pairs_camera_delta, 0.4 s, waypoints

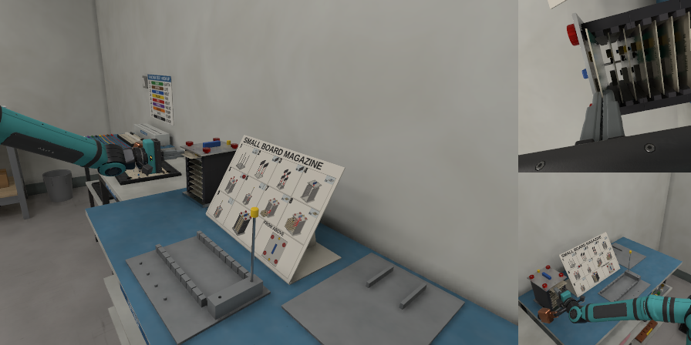R -279 -68 1040, 85 -13 51, -5 95 32, 1. Base. Camera 463, 4 -95 -32

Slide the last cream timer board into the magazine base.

position x=+5 y=-2 z=+5 rotation rx=+0.1 ry=+0.0 rz=-0.1 grip=-1 | base forward=+0 left=+0 turn_left=+0.0
